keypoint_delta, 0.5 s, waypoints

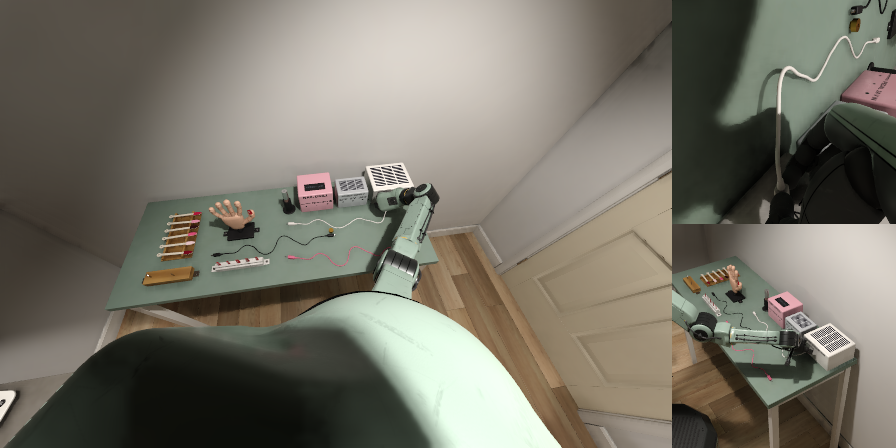R 231 789 672, 10 60 79, -93 34 -14, 0, tips 24 43 128, 24 69 131, 8 54 75, -14 52 67. Base. Head 25 56. Camera 834, 0 83 56, 100 0 0

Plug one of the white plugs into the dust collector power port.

R500500499505499500497502499t500509496i502490494m500500500r500500500 B500500500
